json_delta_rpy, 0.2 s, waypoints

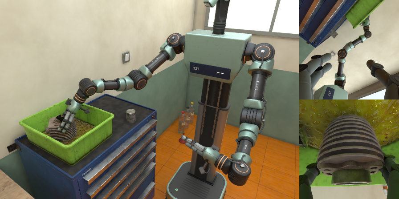R 718 -554 1056, 49 -40 -77, 63 77 0, 111, tips 0 -62 146, 12 67 148, -12 66 147. L 532 60 1081, -17 -98 10, 69 -4 73, 74, tips 0 46 146, 12 -45 146, -12 -45 147. Camera 1225 307 1651, -75 -48 -46, -54 84 1

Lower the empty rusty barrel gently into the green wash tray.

{"right": {"position": {"x": -1.8, "y": 2.3, "z": 1.5}, "rotation": {"roll": -0.2, "pitch": -0.4, "yaw": 0.0}, "grip": 0.76, "thumb": {"thumb_x": 0.0, "thumb_y": 54.7, "thumb_z": -6.5}, "index": {"index_x": 0.0, "index_y": -45.0, "index_z": 3.0}, "middle": {"middle_x": 0.0, "middle_y": -48.1, "middle_z": -1.0}}, "left": {"position": {"x": -1.9, "y": 1.4, "z": 1.0}, "rotation": {"roll": -0.1, "pitch": -0.1, "yaw": 0.0}, "grip": 0.59, "thumb": {"thumb_x": 0.0, "thumb_y": 0.5, "thumb_z": -0.1}, "index": {"index_x": 0.0, "index_y": -0.4, "index_z": -0.2}, "middle": {"middle_x": 0.0, "middle_y": -0.5, "middle_z": 0.0}}}
